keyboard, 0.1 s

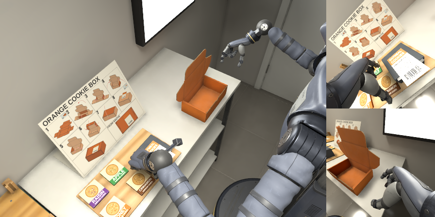R 321 988 1098, -22 82 -53, -93 -2 37, 47, tips 15 4 124, 15 89 125, 6 44 74, -10 40 66, -21 39 60. L -83 1003 530, 1 100 0, 72 -1 -69, 66, tips 15 8 124, 15 -102 125, 6 -44 74, -10 -40 66, -21 -39 60. Base. Camera 1962, -1 78 63, 100 2 0

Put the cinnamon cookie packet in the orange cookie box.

R> d2 w1 k2 e3 x1 L> a3 f20 s3 q1
